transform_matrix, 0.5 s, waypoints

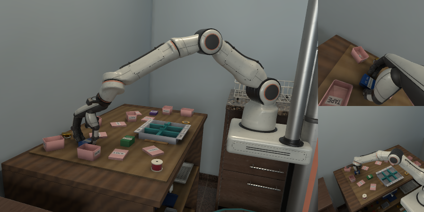R 759 355 37, 0 0 -100, 98 -22 -1, 53, tips 21 29 176, 33 104 178, 8 104 178, -14 57 94, -30 55 84. Base. Camera 154 1229 459, 30 -92 -25, -95 -32 4
matrix: 0.218 0.976 -0.004 0.759 0.976 -0.218 0.005 0.355 0.004 -0.005 -1.000 0.037; gripper: 0.053; thumb: 0.021 0.029 0.176; index: 0.033 0.104 0.178; middle: 0.008 0.104 0.178; ring: -0.014 0.057 0.094; little: -0.030 0.055 0.084
base: 0.000 0.000 0.000

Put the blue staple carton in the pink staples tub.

matrix: 0.218 0.976 -0.004 0.759 0.976 -0.218 0.005 0.355 0.004 -0.005 -1.000 0.036; gripper: 0.038; thumb: 0.021 0.037 0.176; index: 0.033 0.097 0.178; middle: 0.009 0.095 0.178
